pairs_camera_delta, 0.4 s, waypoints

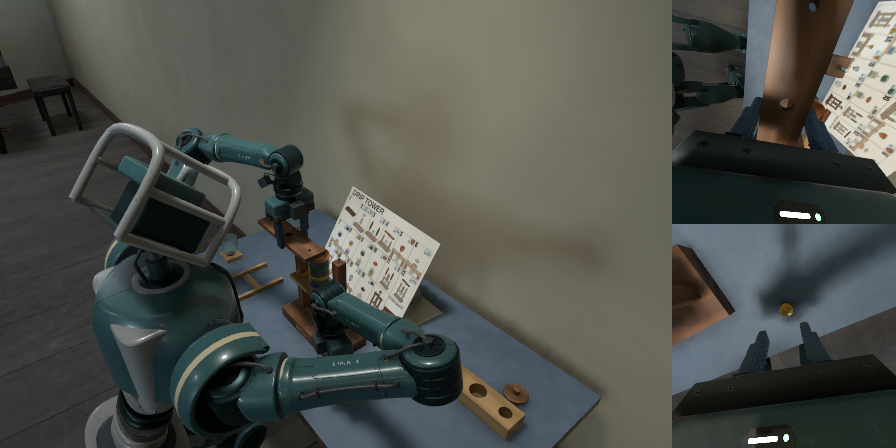R 1 330 1028, 7 85 53, 40 46 -79, 45. L -108 36 1114, 2 86 52, 80 -32 50, 58. Base. Camera 924, -3 -86 -51

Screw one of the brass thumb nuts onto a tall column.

R: position x=+0 y=+45 z=+26 rotation rx=-1.0 ry=+0.0 rz=+3.5 | L: position x=+37 y=+2 z=-24 rotation rx=+0.0 ry=+0.2 rz=-0.2 grip=-10 | base forward=+0 left=+0 turn_left=+0.0
